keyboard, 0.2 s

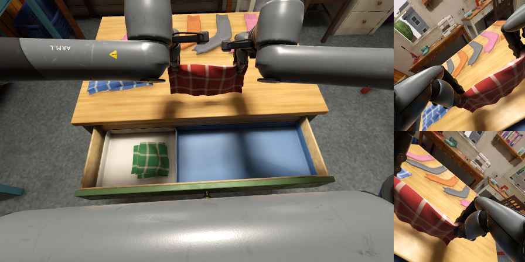R 124 399 420, 0 100 0, -5 0 100, 0, tips 15 37 124, 24 49 124, 6 49 124, -14 43 56. L -62 375 401, 2 100 0, 6 0 -100, 0, tips 17 -39 124, 24 -52 125, 6 -48 125, -14 -43 56. Base. Head -3 63. Camera 658, 0 89 45, 100 0 0

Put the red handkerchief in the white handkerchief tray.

R> d4 f2 s4 l3 L> d2 f10 s2 l1
